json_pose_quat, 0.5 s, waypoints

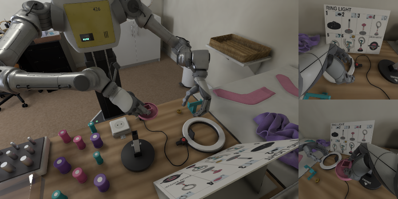R 619 110 970, -10 66 -74, 99 15 0, 10, tips 16 36 132, 15 77 134, 7 49 68, -11 47 60. L 658 310 920, 5 -59 -81, -95 -29 15, 55, tips 13 -15 134, 25 -87 135, 6 -86 135, -11 -87 131. Base. Camera 1039 -23 1405, -70 26 -66, 37 93 -3
{"right": {"position": [0.619, 0.110, 0.970], "rotation": [0.273, -0.610, -0.706, -0.233], "gripper": 0.010, "thumb": [0.016, 0.036, 0.132], "index": [0.015, 0.077, 0.134], "middle": [0.007, 0.049, 0.068], "ring": [-0.011, 0.047, 0.060]}, "left": {"position": [0.658, 0.310, 0.920], "rotation": [0.238, 0.776, -0.548, 0.201], "gripper": 0.055, "thumb": [0.013, -0.015, 0.134], "index": [0.025, -0.087, 0.135], "middle": [0.006, -0.086, 0.135], "ring": [-0.011, -0.087, 0.131]}, "base": [0.000, 0.000, 0.000]}

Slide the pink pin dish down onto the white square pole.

{"right": {"position": [0.691, 0.037, 1.002], "rotation": [0.238, -0.699, -0.618, -0.270], "gripper": 0.000, "thumb": [0.018, 0.075, 0.111], "index": [0.029, 0.017, 0.099], "middle": [0.007, 0.048, 0.068], "ring": [-0.011, 0.046, 0.060]}, "left": {"gripper": 0.056, "thumb": [0.013, -0.016, 0.134], "middle": [0.007, -0.087, 0.135], "ring": [-0.011, -0.088, 0.131]}}
